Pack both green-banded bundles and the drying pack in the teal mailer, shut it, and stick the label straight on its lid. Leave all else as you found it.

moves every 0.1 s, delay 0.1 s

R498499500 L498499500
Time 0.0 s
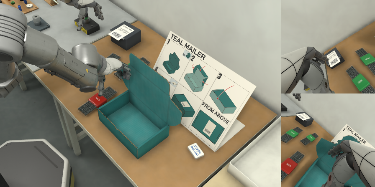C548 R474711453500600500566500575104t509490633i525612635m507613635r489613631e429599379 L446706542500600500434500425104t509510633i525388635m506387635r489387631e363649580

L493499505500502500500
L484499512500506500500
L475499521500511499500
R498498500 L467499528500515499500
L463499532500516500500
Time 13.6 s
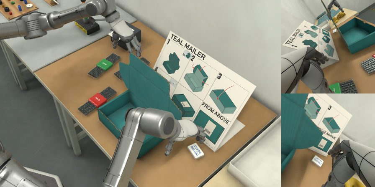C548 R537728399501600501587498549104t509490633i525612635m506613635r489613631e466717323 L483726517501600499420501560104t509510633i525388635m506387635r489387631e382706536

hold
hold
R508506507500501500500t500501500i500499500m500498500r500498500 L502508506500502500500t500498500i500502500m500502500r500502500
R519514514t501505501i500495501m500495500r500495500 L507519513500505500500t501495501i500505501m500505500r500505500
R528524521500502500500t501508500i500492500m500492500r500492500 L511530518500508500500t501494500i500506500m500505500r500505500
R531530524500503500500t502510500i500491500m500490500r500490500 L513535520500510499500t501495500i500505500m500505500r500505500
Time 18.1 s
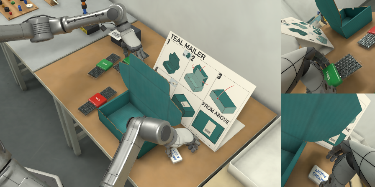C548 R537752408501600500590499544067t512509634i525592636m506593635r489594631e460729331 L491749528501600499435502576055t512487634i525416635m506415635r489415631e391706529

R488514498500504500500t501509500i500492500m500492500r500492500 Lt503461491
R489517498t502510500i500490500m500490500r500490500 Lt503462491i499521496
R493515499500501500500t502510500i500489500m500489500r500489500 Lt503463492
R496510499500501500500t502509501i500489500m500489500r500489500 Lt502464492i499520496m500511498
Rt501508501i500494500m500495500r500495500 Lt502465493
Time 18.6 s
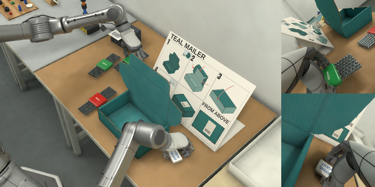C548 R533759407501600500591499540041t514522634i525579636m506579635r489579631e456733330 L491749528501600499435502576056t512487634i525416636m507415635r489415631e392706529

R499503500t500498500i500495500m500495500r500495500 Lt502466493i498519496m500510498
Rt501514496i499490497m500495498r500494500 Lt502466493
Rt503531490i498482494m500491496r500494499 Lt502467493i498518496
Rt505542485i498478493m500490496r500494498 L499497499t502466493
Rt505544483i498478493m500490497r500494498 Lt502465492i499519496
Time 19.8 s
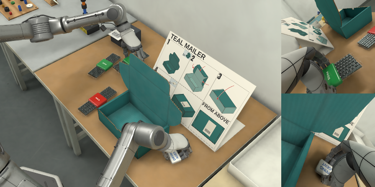C548 R533759407501600500592499540034t514524634i525574635m506574635r489573631e456733331 L490748528501600499435502576056t512487634i525416635m506415635r489415631e392706529

R499486500t501522494i499489497 Lt503464492
R498481499t501523494i499488497 Lt503463492
R498479499t502527492i498485496m500493498 Lt503463492
R499481500t503532490i498483495m500492498r500495499 Lt503463492
R499485500t503533489i498482494m500491497 Lt503464492
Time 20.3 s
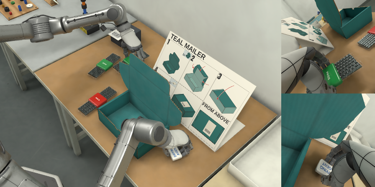C548 R533751407501600500592499540034t514524634i524574635m507575635r489574631e458731331 L491748528501600499435502576056t512487634i525416635m506415635r489415631e391706529

R499489500t503535488i499479494m500489497 Lt503464492
R499493500t503535488 Lt503464492
Rt503535488i498480494 Lt503463492
Rt503533490i497482495m499490497 Lt503463492
Rt502530491i498484495m499491497 Lt502463492
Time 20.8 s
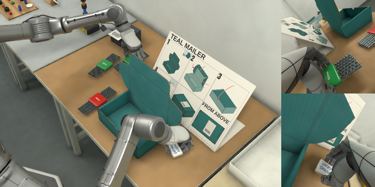C548 R533748407501600500592499540033t514524634i525574635m507574635r489574631e459730331 L491748528501600499435502576056t512487634i525416635m506415635r489415631e392706529

R499498498500499500500t502527493i499485496m499493498 L497497499500499499500t502464492
R497491492501496498500t502525493i499486496r500496499 L488492494501495498500t502464492
R495482484502493496500t501524494 L477487488502490497500t502464492
R493473476503490495500t501524494i499487497m500494498e495487468 L467482480502486496500t502463492
R493469470504488495500t501524494 L462480474502484495500t502463492
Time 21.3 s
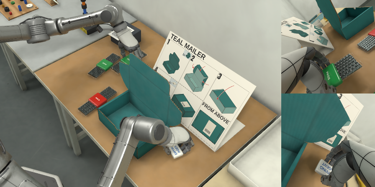C548 R533743403505600502588495547034t514523634i525574635m506574635r489574631e458727322 L485745524504600501427502569056t512487634i525416635m506415635r489415631e378713534

R494468469504487495500t502526493m500493498 L460479468501483494500t502463492
R495471472504488495500t502527493i498486496 L462480464501483494500t502463492
R496477479503490496500t502527493 L465480460501482494500t502464492
R497485486502493497500t502527493 L469481457500482495500t502463492i498520496
R498492492t502527493i499485496 L474482454500482495500t502463492
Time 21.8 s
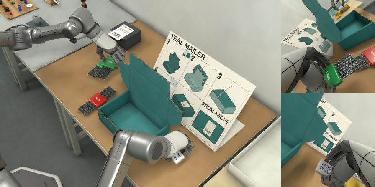C548 R530729390513599510576484563034t514524634i524574636m506574635r489574631e453719306 L466735506514599507409510541056t512487634i525416635m506415635r489415631e360727534

Rt502527493 L480483451499482495500t502463492e511526473
Rt502527493 L486483448499482496500t502463492e524524466
Rt502526493 L493483445499482497500t502463492
Rt501526493i499486496 L501484444498482497500t502463492i498521496
Rt501526493 L509487444498483498500t502463492
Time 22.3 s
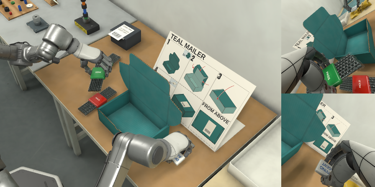C548 R530728388513599511575483564034t514524634i525574636m506574635r489574631e453719305 L458726479520597511402519508056t512487634i525416635m506415635r489415631e372738516

Rt501526493 L517491446498483499500t502462491
Rt501526493 L523493448497483499500t502462491e550491456
Rt501526493 L529497452496483500500t502462491e549477470
Rt501526493 L534501456496483501500t502463491e548467480
Rt501526493 L538506463497482501500t502463491e544463482
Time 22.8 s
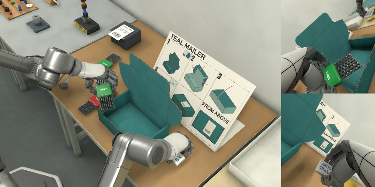C548 R530728388513599511575483564034t514524634i525574636m506574635r489574631e453719305 L471724453518598511405520475056t512487634i524416635m506415635r489415631e398730497

Rt501526493 L540510468497482500500t502463491e540463480
Rt501526493 L538514476496482500500t502463492r500504500e531472477
Rt501526493 L533518483496482500500t502463492e521485470
Rt501526493 L522521490497484501500t502463492i499521496e511496472
Rt501526493 L512524495497487501500t502464492i499520496e506498482
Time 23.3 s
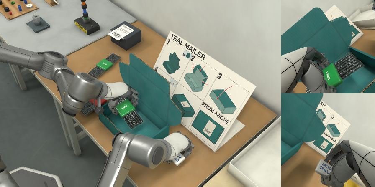C548 R531728388513599511575483564034t514524634i525574636m506574635r489574631e453719305 L490733439512599510419516444056t512487634i524416635m506415635r489415632e412719483

Rt501526493 L505529499496492503500t501464492e501500495
Rt501526493 L501533502495497505500t501464492e496505501
Rt501526493 L500535502494500506500t501464492e493510500
Rt501526493 L499534502495501505500t501464492e493511499
Rt501526493i498486496 L499527501497501503500t501465492e494509499
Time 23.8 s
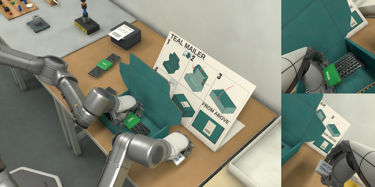C548 R530728388513599511575483564034t514524634i525574636m506574635r489574631e453719305 L493751438503600503424505435056t512487634i525416635m506415635r489415632e410722482

Rt501526493 L498518501t501465492m500510498e496506498
Rt501526493 L498507500t501465492e499502498
Rt501527493 L499500500500500500500t501464492
Rt501527493 L499498501t501464492
Rt501527493 Lt501465492
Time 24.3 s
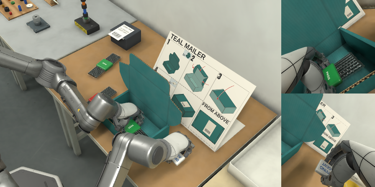C548 R530728388513599511575483564034t514524634i525574636m506574635r489574631e453719305 L493758438501600502424502435056t512487634i525416635m506415636r489415632e409724481

Rt501527493 L498499500t500473495i499515497m500508498r500504500
Rt501526493 L498498500t500491499i500505499m500503499r500501500
Rt501526493 L499497500t500501500i500499500m500499500r500499500
Rt501526493
Rt501526493 L499494500i500499500m500499500r500499500
Rt501526493 L498483500501500498500t500499500i500499500m500499500r500498500
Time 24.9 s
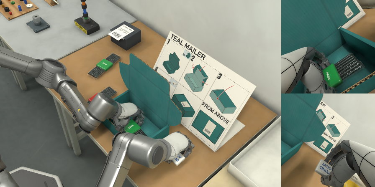C548 R530728388513599511575483564034t514524634i525574636m506574635r489574631e453719305 L493758438501600502424502435060t512490634i525414636m507414636r489414632e409724481

Rt501526493 L498470500503500496500t500502500i500497500m500497500r500497500
Rt501526493 L497461500505500495500t499505500i500494500m500494500r500494500
Rt501526493 L496457500505501494500t499506500i500491500m500492500r500492500e511483503
Rt501526493 L492461503504506496500t499506500i500490500m500490500r500490499e508482516
Rt501526493 L485470507502512499500t499507500i500490500m500490500r500490499e505478532
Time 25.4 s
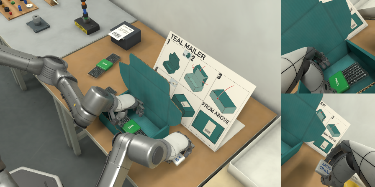C548 R530728388513599511575483564034t514524634i525574636m506574635r489574631e453719305 L492740438510599508423513437072t511494634i525406636m507406636r489406632e413718485

Rt501526493 L473477516500516501500t499506500i500493500m500492500r500492500e498473552
Rt501526493 L461481524500518502500e489469565
Rt501526493 L455486531500519503500e477479565
Rt501526493 L455490535500518504500e467490560
Rt501526493 L458495540499518504500e458496557
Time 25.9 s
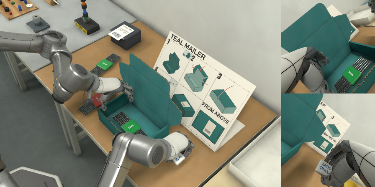C548 R530728388513599511575483564034t514524634i525574636m506574635r489574631e453719305 L475730449511599506408513464089t510501634i525397636m507396636r489396632e404707516

Rt501526493 L462498544499518503500e450495557
Rt501526493 L467503548499518503500e442499552
Rt501526493 L472506551500518503500e437497547
Rt501526493 L479509554500518503500e436490543
Rt501526493 L484511555499517502500e437482539
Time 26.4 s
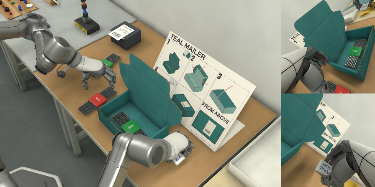C548 R530728388513599511575483564034t514524634i525574636m506574635r489574631e453719305 L458730473508600503400508496089t510501634i525397636m507396636r489396632e373704542

Rt501526493 L489514556499517502500
Rt501526493 L493515556499517502500
Rt501526493 L497516556499517502500
Rt501526493 L500517556499517502500
Rt501526493 L502517556500517501500
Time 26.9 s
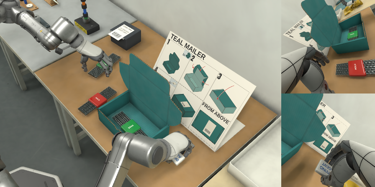C548 R530728388513599511575483564034t514524634i525574636m506574635r489574631e453719305 L454738502505600501404504528089t510501634i525397636m507396636r489396632e350691555

Rt501526493 L503517555500516501500
Rt500526493 L504518553499516501500
Rt500526493 L505518548500516501500
Rt500526493 L504515534500513501500
Rt500526493r500495498 L501511519500509501500
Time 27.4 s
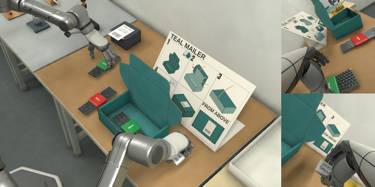C548 R530728388513599511575483564034t514524634i525574636m506574635r489574631e453719305 L456748530502600499417503555089t510501634i525397636m507396636r489396632e350684556

Rt500526493 L500506508
Rt500526492r500496499
Rt500526493r500497499
Rt500527492
Rt500527492r500496499 L499501500t500499500i500501500m500501500r500501500
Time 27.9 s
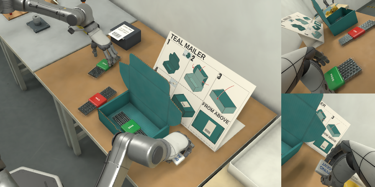C548 R530728388513599511575483564034t514524634i525574636m506574635r489574631e453719305 L456751533502600499420502560089t510501634i525397636m507396636r489396632e351684556

Rt500527492 L500508500t501496500i500504500m500505500r500504500
Rt500526493 L500515500t501493500i500508500m500508500r500508500
Rt500526493 L500518499t502491500i500510500m500510500r500510500
Rt500526493 L500516500t502490500i500510500m500510500r500510500
Rt500526493 L500509500t502489500i500510500m500510500r500510500
